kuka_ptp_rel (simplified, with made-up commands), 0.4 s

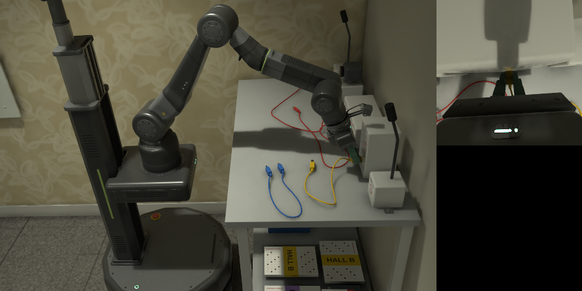R joints 14 45 65 7 46 -17, 710 -204 48, 42 -1 -91, -2 -100 0, 15. Torso joints 309. Base. Camera 451 -1299 843, -11 83 -55, 99 7 -9

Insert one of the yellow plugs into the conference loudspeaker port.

PTP_REL {A1 0.01, A2 -0.04, A3 0.09, A4 -0.04, A5 -0.04, A6 -0.02}
GRIP(29.8)
SET_base({forward -0.4, left 0.1, turn_left -0.02})
